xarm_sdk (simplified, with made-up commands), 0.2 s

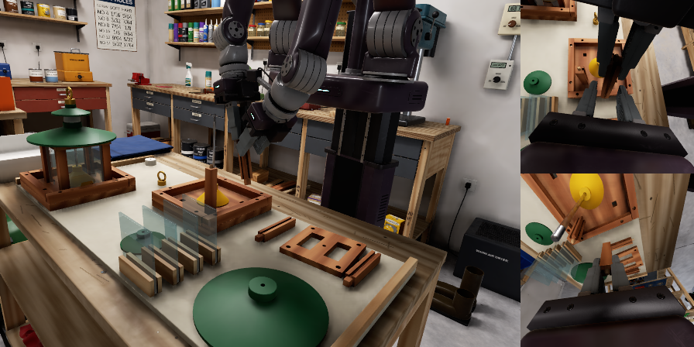R 389 62 1022, 0 30 -95, -100 0 0, 19. L 391 101 1000, 0 -65 -76, -100 0 0, 36. Base. Camera 810 690 1175, -58 -75 -31, -80 59 7
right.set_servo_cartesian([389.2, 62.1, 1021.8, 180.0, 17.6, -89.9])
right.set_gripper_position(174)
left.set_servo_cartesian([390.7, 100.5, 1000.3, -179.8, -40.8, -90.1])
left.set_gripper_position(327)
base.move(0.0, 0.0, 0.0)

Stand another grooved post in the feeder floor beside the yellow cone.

right.set_servo_cartesian([370.3, 39.6, 1014.7, 180.3, 15.3, -88.2])
right.set_gripper_position(2)
left.set_servo_cartesian([390.8, 116.8, 1018.7, -180.0, -40.7, -90.1])
base.move(0.1, 0.1, 0.0)
